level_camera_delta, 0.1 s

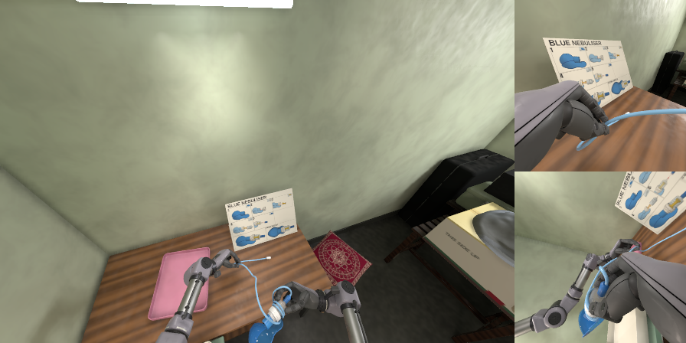R 89 726 163, -78 -33 -53, -61 23 76, 26, tips 15 25 125, 22 65 125, 5 68 126, -12 43 56, -28 40 51. L -99 890 362, 64 77 -2, -14 10 -99, 0, tips 14 -37 126, 21 -53 126, 5 -51 127, -12 -43 56, -28 -40 51. Base. Head 6 40. Camera 1028, 0 64 77, 100 0 0

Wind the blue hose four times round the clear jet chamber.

R481539497499490479485t504537486i499483494m500481492r500500500l500500501 L461511507504497513499t502482494i499508497m500508496r500501500l500501501 B500500500 E499500
